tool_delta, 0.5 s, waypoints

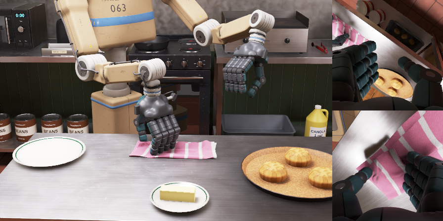R -55 664 1523, -1 100 2, 68 2 -74, 80, tips 0 -52 180, 43 54 183, 14 54 183, -14 54 183, -43 54 183. L 292 517 1682, -27 91 -33, 83 39 40, 50, tips 0 40 180, 43 -36 183, 14 -36 183, -14 -36 183, -43 -36 183. Camera 1592, 0 34 94, 100 1 0

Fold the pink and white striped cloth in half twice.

R500494502500500500477t500515498i500492500m500492500r500492500l500492500 L500500500500500500499t500500500i500500500m500500500r500499500l500499500
